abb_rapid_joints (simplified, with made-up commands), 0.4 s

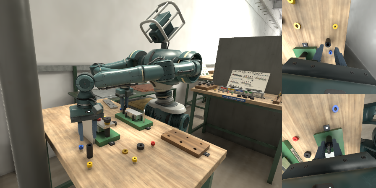R joints 75 36 -92 136 -106 92 10, 268 -97 72, -1 -1 -100, -100 0 1, 23. L joints 90 11 -103 40 -80 82 -77, 628 145 95, -1 0 -100, 97 -26 -1, 36. Torso joints 433. Base. Camera 854 651 402, -68 -69 -25, -72 69 5
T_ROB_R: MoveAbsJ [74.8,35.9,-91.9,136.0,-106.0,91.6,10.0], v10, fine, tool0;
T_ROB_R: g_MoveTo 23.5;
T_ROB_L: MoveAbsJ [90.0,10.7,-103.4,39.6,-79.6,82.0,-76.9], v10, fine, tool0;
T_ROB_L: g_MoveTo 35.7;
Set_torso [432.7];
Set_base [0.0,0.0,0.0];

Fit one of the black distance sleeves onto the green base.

T_ROB_R: MoveAbsJ [74.6,35.9,-92.2,135.9,-106.4,91.5,9.9], v10, fine, tool0;
T_ROB_R: g_MoveTo 33.5;
T_ROB_L: MoveAbsJ [90.0,10.6,-103.4,39.4,-79.6,82.0,-76.9], v10, fine, tool0;
Set_base [-0.2,-0.1,0.0];
